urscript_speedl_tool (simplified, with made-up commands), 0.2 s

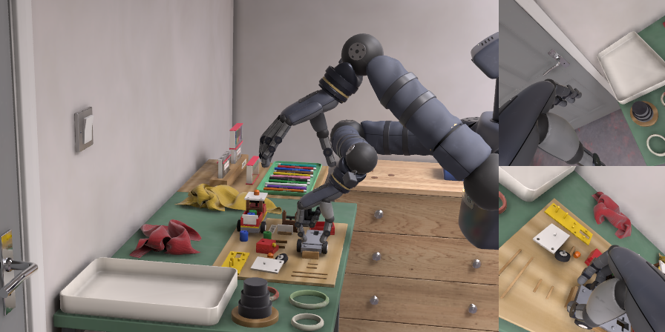R 160 632 1868, 0 100 0, -98 0 18, 17, tips 15 23 125, 15 67 126, 6 43 74, -10 40 66, -21 39 60. L 96 350 1472, 0 100 0, 100 0 -6, 96, tips 15 12 123, 21 -106 124, 4 -106 125, -13 -107 122, -28 -104 102. Camera 1550, 0 24 97, 100 -2 0

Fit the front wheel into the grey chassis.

right: speedl(in_tool([0.042, -0.006, -0.002, 0.00, 0.00, 0.00]), a=5)
right: rq_move(225)
right: set_thumb([0.000, 0.020, -0.002])
right: set_index([-0.002, 0.001, 0.002])
right: set_middle([0.000, 0.000, 0.000])
right: set_ring([0.000, 0.000, 0.000])
right: set_little([0.000, 0.000, 0.000])
left: speedl(in_tool([0.000, 0.000, 0.000, 0.00, 0.00, 0.00]), a=5)
left: rq_move(0)
left: set_thumb([0.000, 0.000, 0.000])
left: set_index([0.000, 0.000, 0.000])
left: set_middle([0.000, 0.000, 0.000])
left: set_ring([0.000, 0.000, 0.000])
left: set_little([0.000, 0.000, 0.000])
